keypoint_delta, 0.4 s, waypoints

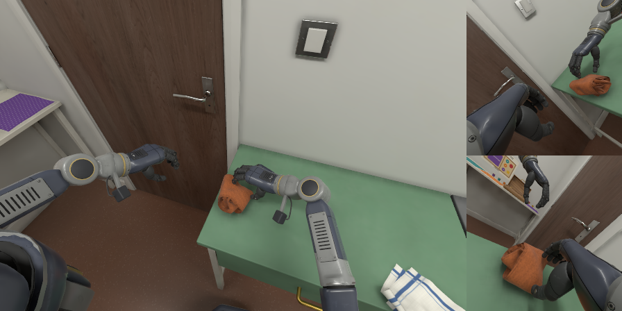R 38 598 389, -36 90 25, -73 -44 52, 61, tips 15 9 124, 21 85 126, 4 85 125, -12 86 122, -27 84 110. L -195 511 393, 24 94 24, -65 34 -68, 33, tips 15 -23 124, 21 -71 126, 4 -72 125, -13 -70 121, -28 -72 109. Base. Camera 1455, 0 75 67, 100 0 0

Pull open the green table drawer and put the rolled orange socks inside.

R496523485489495505504506487t500507500i500495500m500493500r500493500l499504498 L501500500504497504494502494t500493500i500505500m500502500r500501500l500501500 B500500500
